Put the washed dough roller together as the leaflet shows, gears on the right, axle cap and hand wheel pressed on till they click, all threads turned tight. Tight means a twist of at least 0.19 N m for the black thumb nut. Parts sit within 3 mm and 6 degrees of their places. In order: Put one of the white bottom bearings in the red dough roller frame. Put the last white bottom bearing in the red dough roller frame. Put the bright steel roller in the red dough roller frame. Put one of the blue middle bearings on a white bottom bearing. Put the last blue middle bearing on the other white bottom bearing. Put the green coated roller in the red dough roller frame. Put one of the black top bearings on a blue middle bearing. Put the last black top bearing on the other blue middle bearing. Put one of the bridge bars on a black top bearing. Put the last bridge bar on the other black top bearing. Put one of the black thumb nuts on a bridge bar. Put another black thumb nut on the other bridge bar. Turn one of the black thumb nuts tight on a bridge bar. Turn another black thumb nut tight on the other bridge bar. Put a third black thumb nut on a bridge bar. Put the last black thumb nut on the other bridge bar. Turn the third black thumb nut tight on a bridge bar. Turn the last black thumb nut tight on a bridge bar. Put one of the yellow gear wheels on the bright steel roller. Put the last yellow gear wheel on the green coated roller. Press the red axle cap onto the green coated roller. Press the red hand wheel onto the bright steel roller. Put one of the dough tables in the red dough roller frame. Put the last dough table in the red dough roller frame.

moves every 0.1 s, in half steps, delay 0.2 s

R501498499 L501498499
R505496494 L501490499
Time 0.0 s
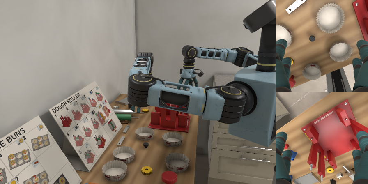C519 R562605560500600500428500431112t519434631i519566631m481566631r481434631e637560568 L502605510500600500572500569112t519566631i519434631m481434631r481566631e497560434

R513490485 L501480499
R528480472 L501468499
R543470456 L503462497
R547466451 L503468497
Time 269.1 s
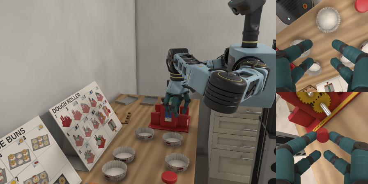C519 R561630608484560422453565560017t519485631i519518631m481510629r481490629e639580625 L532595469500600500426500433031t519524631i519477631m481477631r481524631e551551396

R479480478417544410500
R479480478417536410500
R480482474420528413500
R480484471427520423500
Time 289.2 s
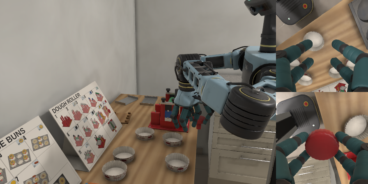C519 R561611491500600500415500552043t518471631i519530631m481529631r481471631e569567567 L537595446500600500425501434031t519524631i519477631m481477631r481524631e554551374

B510437501
B510434501
B510432500
Rt500507499r500511497 B510432500
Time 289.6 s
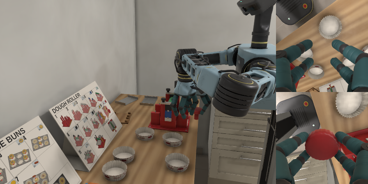C519 R564611516500600500415500552043t518471631i519530631m481529631r481471631e572567592 L540595472500600500425500434031t519524631i519477631m481477631r481524631e558551399

B510434500
B510439501
B509445500
B507453500
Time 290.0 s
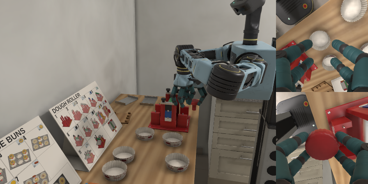C519 R568611545500600499415501552043t519471631i519530631m481529631r481472631e575567619 L543595500500600500425500434031t519524631i519477631m481477631r481524631e561551426

B506462500
B504473500
B502485500
hold
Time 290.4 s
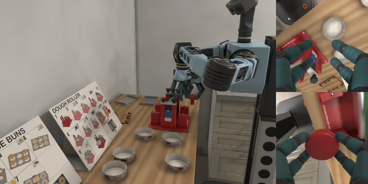C519 R570611561500600499415501552043t519471631i519530631m481529631r481472631e577567636 L545595517500600500425500434031t519524631i519477631m481477631r481524631e563551442

hold
hold
hold
hold
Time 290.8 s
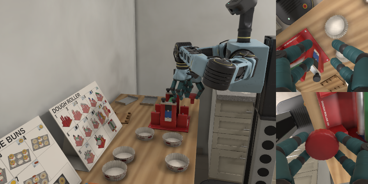C519 R570611561500600500415500552043t519471631i519530631m481529631r481472631e577567637 L545595516500600500425500434031t519524631i519477631m481477631r481524631e563551444

hold
hold
hold
R499488513492500503500
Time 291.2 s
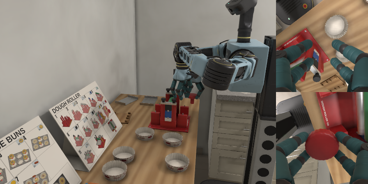C519 R570611562500600500415501552043t519471631i519530631m481529631r481472631e577567637 L545595517500600500425500434031t519524631i519477631m481477631r481524631e563551444

R496476531478502507500
R486456566452502511500
R478442599429504516500
R469438632408504521500
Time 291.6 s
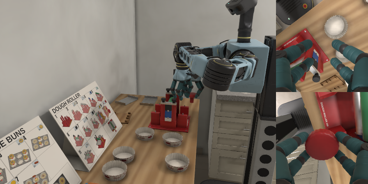C519 R569608565498599490415504552043t519471631i519530631m481529631r481472630e582568645 L545595517500600500425500434031t519524631i519477631m481477631r481524631e563551444

R466446656395504526500
R462466672384504529500
R456492682381506532500
R450534676384510532500i501488497m501489498r501511498
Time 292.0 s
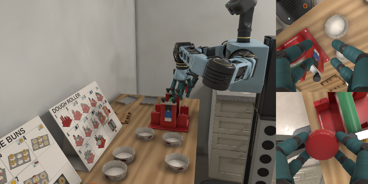C519 R564599585489579440414523545043t519471631i519530631m481529631r481472630e620572673 L545595517500600500425500434031t519524631i519477631m481477631r481524631e563551443

R445578664391514530500
R453624628411514527500
R466658591429512522500e487628455
R481670553448508515500e476654432
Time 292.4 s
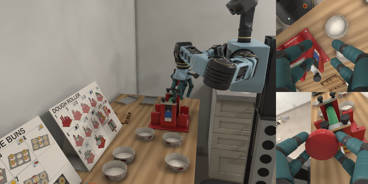C519 R556607609479529407411533531043t519471631i519529631m481529631r481472631e641573676 L546595517500600500425500434031t519524631i519477631m481477631r481524631e563551444

R491666527461506510500e469658412
R496628499473504505500e474628416
R498584476482502502500e481590431
R497542470492502500500e491552457
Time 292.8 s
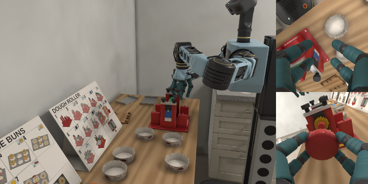C519 R553631616475504403409533525043t519471631i519529631m481529631r481472631e636596665 L545595517500600500425500434031t519524631i519477631m481477631r481524631e563551444

R498518479
hold
hold
hold
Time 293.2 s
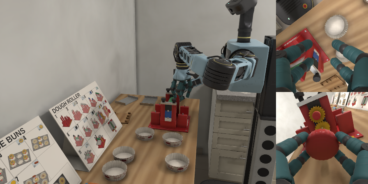C519 R552636613474500403409534525043t519471631i519529631m481529631r481472631e635602660 L545595517500600500425500434031t519524631i519477631m481477631r481524631e563551444

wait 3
R501498499
hold
hold
R500498492
R498498485i501488497m501489498r501511498
R496498480i501488497m501489498r501511498e501514487
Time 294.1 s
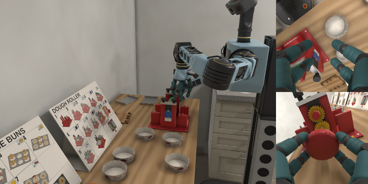C519 R552636613474500404409534525043t519471631i519529631m481529631r481472631e635602660 L545595517500600500425500434031t519524631i519477631m481477631r481524631e563551444

R498498479i501488497m501489498r501511498e501518484
R496498480i501488497m501489498r501511497
R496498483i501488497m501489498r501511497
R498498487i501488497m501489498r501511497
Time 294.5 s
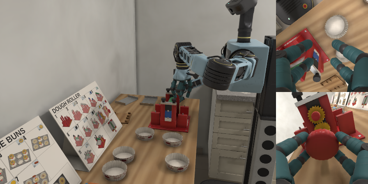C519 R551636610474500404409534525043t519471631i519529631m481529631r481472631e636604658 L545595517500600500425500434031t519524631i519477631m481477631r481524631e563551444

Ri501488497m501489498r501511498
Ri501488497m501489498r501511498
Ri501488497m501489498r501511498
Ri501488497m501489498r501511498
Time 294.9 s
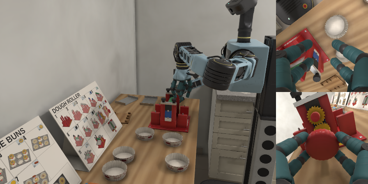C519 R551636608474500404409534525042t519471631i519529630m481528631r481472630e636605657 L545595517500600500425500434031t519524631i519477631m481477631r481524631e563551444

Ri501488497m501489498r501511498
Rt500510498i501483496m501484496r501516496
Rt500520494i501468488m501469488r501531488
R501500496t500531488i501455476m501456477r501544477
R499500489i501455476m501456477r501544476
R496498480i501455475m501457476r501543476
R494498471i501455475m501457476r501543476
R493498466i501455475m501457476r501543476
R493498466i501455475m501457476r501543476
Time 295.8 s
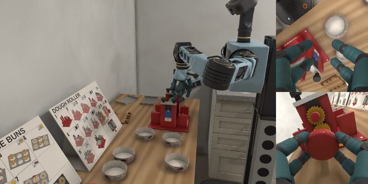C519 R551636606474500404409534525040t519473630i519528630m481527630r481473630e635605656 L545595517500600500425500434031t519524631i519477631m481477631r481524631e563551444

R494498471i501455475m501457476r501543476
R495498473i501455475m501457476r501543476
R495498476i501455475m501457476r501543476
R496498475i501455475m501457477r501543476
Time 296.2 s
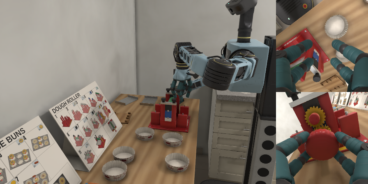C519 R549636601474500404409534525040t519473630i519528630m481527630r481473630e635607655 L545595517500600500425500434031t519524631i519477631m481477631r481524631e563551444

R494498471i501455475m501457477r501543476
Ri501455475m502457477r502543476
Rt499529488i500456477m500457476r500543477
R498496485
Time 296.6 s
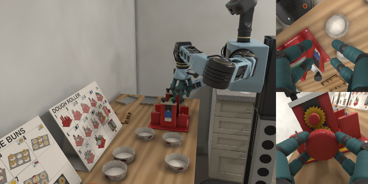C519 R549636601473500404409534525039t520473630i519528630m481527630r481473630e634607655 L546595519500600500425500434031t519524631i519477631m481477631r481524631e563551444

R503496494
R504496504
R506496511
R505498513
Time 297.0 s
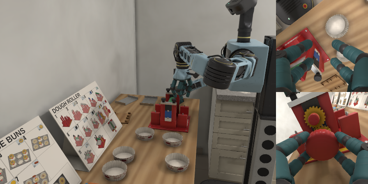C519 R549636601474500404409534525039t519473630i519528630m481527630r481473630e635607655 L546595518500600500425500434031t519524631i519477631m481477631r481524631e564551443

hold
R505498510
hold
hold
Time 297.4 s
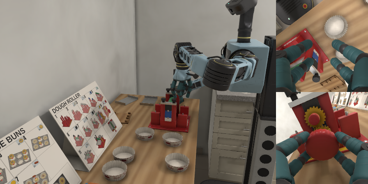C519 R549636602474500403409534525039t519473630i519528630m481527630r481473630e635606655 L545595517500600500425500434031t519524631i519477631m481477631r481524631e563551443

R501498496t499523492i500464485m500465485r500534485
R498498487t500508498i500487497m500487497r500512497
R499498486t500499500i500501500m500501500r500499500
Rt500497500i500503500m500503500r500497500
Rt500495500i500504500m500504500r500495500
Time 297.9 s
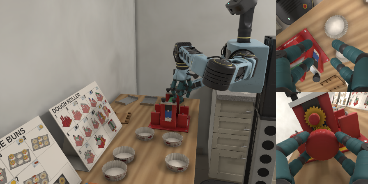C519 R549636602474500404409534525041t520472630i519529630m481528631r481472630e635607655 L545595517500600500425500434031t519524631i519477631m481477631r481524631e563551444

R503498497t499482501i500517500m500517500r500482500
R508498518t499472501i500532499m500533499r500466499
R511498545503500497500i500525500m500529499r500474500
R502490569513504482500i500514500m500515499r500485500e505462539
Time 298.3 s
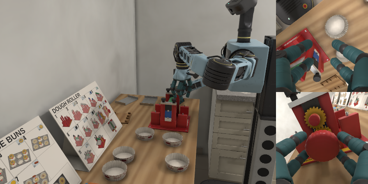C519 R549636601474500404409534525065t519459631i519540631m481539631r481461631e635607655 L545595517500600500425500434031t519524631i519477631m481477631r481524631e563551444

R484478583528508463500i500503500m500503500r500496500
R457464585547512440500
R436456585562518421500
R423456584571528410500
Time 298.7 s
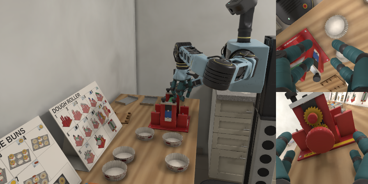C519 R548634611472511405414542530102t519442631i519559631m481560631r481441631e635599662 L545595517500600500425500434031t519524631i519477631m481477631r481524631e563551444

R416462586578540409500
R411474589581552411500
R408482589584560420500
R406488588586568427500
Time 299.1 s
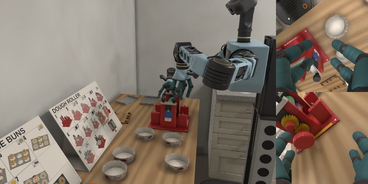C519 R537630624477557421445559559102t519441631i519559631m481559631r481441631e623585669 L545595517500600500425500434031t519524631i519477631m481477631r481524631e563551444

R408490586588572437500
R413490580587572447500
R422490570580566457500
R440492554567552469500
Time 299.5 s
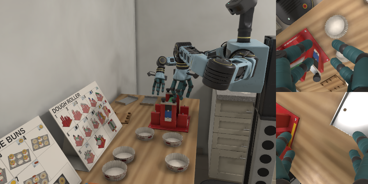C519 R522629639487591461493538592102t519441631i519559631m481559631r481441631e604577664 L545595517500600500425500434031t519524631i519477631m481477631r481524631e563551444

R459494536549536479500
R480496519529522489500
hold
hold
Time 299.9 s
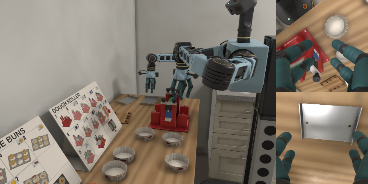C519 R513628648498600496523504597102t519441631i519559631m481559631r481441631e590572655 L545595517500600500425500434031t519524631i519477631m481477631r481524631e563551444

hold
hold
R501500499
R501500499
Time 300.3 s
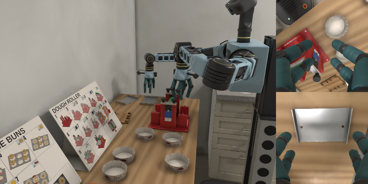C519 R512628649499600500527500596102t519441631i519559631m481559631r481441631e589571654 L545595517500600500425500434031t519524631i519477631m481477631r481524631e563551444

hold
R503502500
R503514500
R503532500
R503558500501498499500
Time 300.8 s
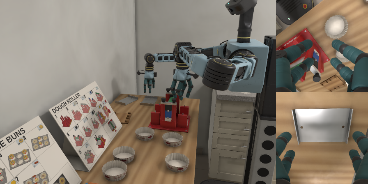C519 R512629649499600500526500596102t519441631i519559631m481559631r481441631e589572654 L545595517500600500425500434031t519524631i519477631m481477631r481524631e563551444

R504580501
R504586501
R506580500500500500500
R506564500e492518482
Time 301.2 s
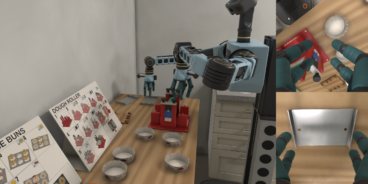C519 R512638649500600500526500597102t519441631i519559631m481559631r481441631e588576651 L545595517500600500425500434031t519524631i519477631m481477631r481524631e563551444

R504552501
R503532500
hold
hold
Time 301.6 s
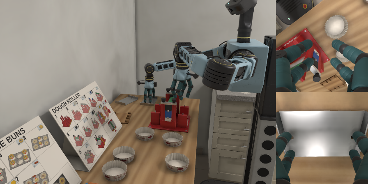C519 R512648649501600500526500597102t519441631i519559631m481559631r481441631e587578648 L545595517500600500425500434031t519524631i519477631m481477631r481524631e563551444

hold
hold
hold
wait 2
R504498501
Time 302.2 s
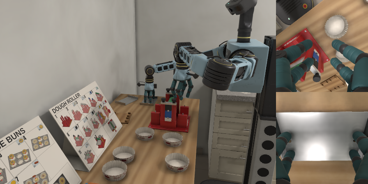C519 R512650649500600500526500597102t519441631i519559631m481559631r481441631e588579648 L545595517500600500425500434031t519524631i519477631m481477631r481524631e563551444

hold
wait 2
R503500500t500494500i500505500m500505500r500495500
R501502501t500493500i500507500m500507500r500493500
Rt500494500
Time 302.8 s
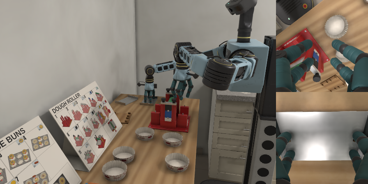C519 R513650649500600500526500597104t519440631i519560631m481560631r481440631e588579649 L545595517500600500425500434031t519524631i519477631m481477631r481524631e563551444

hold
R503500500
Ri500503499m500503499
Rt500498500i500504499m500504499
R503498500t500497499m500504498r500497499
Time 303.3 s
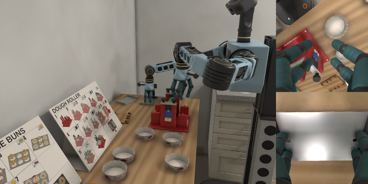C519 R512650649500600500526500597112t519435632i519564632m481564632r481435631e588579648 L545595517500600500425500434031t519524631i519477631m481477631r481524631e563551444

R503488500m500505498
R503472500500498500500i500505498
R505442494500494500500t500496499m500505498r500496499
R511414485500484500500
R526388459500458500500t500495498i500506497m500506497
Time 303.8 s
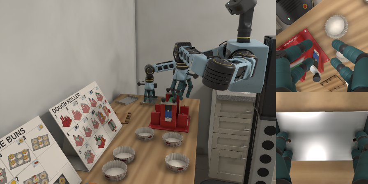C519 R513647649500600500525500597112t519436632i519564632m481564632r481436632e588578650 L545595517500600500425500434031t519524631i519477631m481477631r481524631e563551444

R541372434500432500500r500495498
R554362414499412499500i500507497m500507497e526456543
R561358404499400499500t500495497e520452534
R565358399499394499500i500508497m500508497e507450522
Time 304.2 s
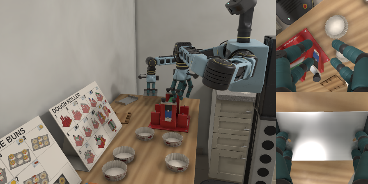C519 R517628641499600501496499600112t519435632i519564632m481564632r481435632e593573657 L545595517500600500425500434031t519524631i519477631m481477631r481524631e563551443

R567364394500390497500t500494497r500494497e499456510
R574382383500382497500e492462500
R582406369498374496500t500493497i500508496m500508496e485468492
R590440357498366496500r500493497e480464487
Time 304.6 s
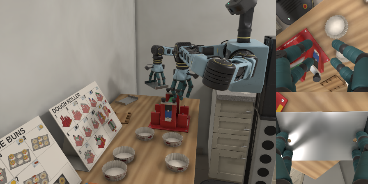C519 R527608625499600501442499581112t519436631i519565632m481565632r481436632e594565660 L545595517500600500425500434031t519524631i519477631m481477631r481524631e563551444

R594468350498362496500t500493497m500509496e471472476
R598486346500360497500t500493497i500509496r500493497e465482468
R599494344498360496500t500492497e455484454
R601496343498360496500i500510496m500510496r500492497e448480441
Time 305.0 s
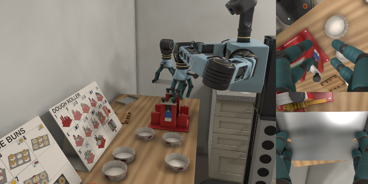C519 R540600602499600501403499522112t519435631i519564631m481564631r481435632e591561658 L545595517500600500425500434031t519524631i519477631m481477631r481524631e563551444

R599498344498360496500e443480429
R599498344499360499500e439488412
R598504346499362499500t500492497i500511495m500511495r500492496e439494398
R590530357497370497500
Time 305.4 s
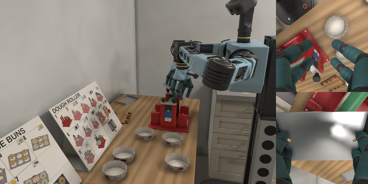C519 R555600578500600501414500450112t519435631i519564632m481564632r481435632e582558648 L545595517500600500425500434031t519524631i519477631m481477631r481524631e563551444

R579566378497382497500t500491497m500512495
R551600417497412497500t500491496i500512495m500512494r500491496
R522620458497444500500
R480602492497470500500t500490495i500512494m500513494r500491496
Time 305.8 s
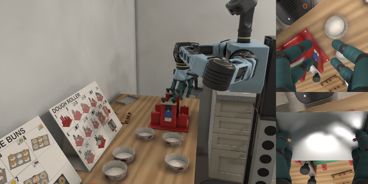C519 R567608558500600501462501408112t518435632i519564632m481564632r481435631e575561633 L545595517500600500425500434031t519524631i519477631m481477631r481524631e563551444

R448572512i500513494m500513494
R436538517t500490495
R441518517i500513494r500490496
R461508510i500514493m500514493r500490495
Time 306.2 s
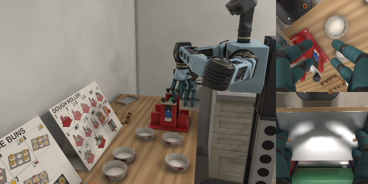C519 R562621558501600500474501404112t518435632i519564632m481565632r481435631e575567632 L545595517500600500425500434031t519524631i519477631m481477631r481524631e563551444

Rt500489495
R493500505r500489495
Ri500514493
Rt500488494i500515492m500515493
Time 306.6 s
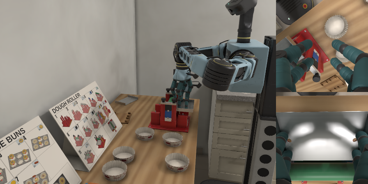C519 R557623559501600500474500403112t518435632i519564632m481565631r481435631e576567633 L545595517500600500425500434031t519524631i519477631m481477631r481524631e563551444

Rr500489495
hold
R501506499501500499500i500516492m500516492r500488494
R500516500
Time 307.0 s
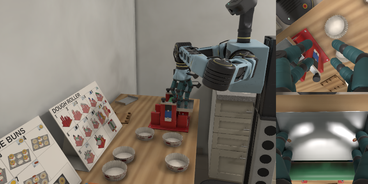C519 R556623559500600500474500403112t518435631i519564631m481564632r481435631e576567633 L545595517500600500425500434031t519524631i519477631m481477631r481524631e563551444

R500522500500500497500t500487494
R500524500500500497500i500517492r500487494
R503522500m500517491
R503520500t501487494
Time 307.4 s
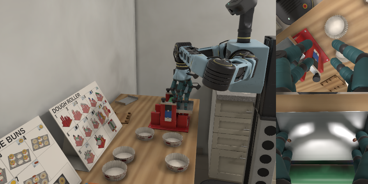C519 R556626559502600501474501403112t518435631i519564631m481564632r481435631e576569632 L545595517500600500425500434031t519524631i519477631m481477631r481524631e563551444

Ri500518491r500487494
Rt501486494m500518491r500486494
hold
Ri500519491
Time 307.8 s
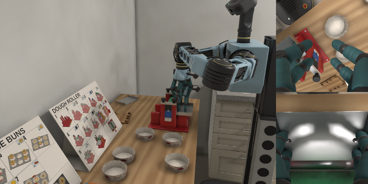C519 R556628559502600500474501404112t518435631i519564632m481564631r481435631e576570632 L545595517500600500425500434031t519524631i519477631m481477631r481524631e563551444

Rm500519491
Rt501485492i500519490r500485493
Rt500496496i500507495m500506496r500496497
Rt500501498i500499498m500499498r500501498
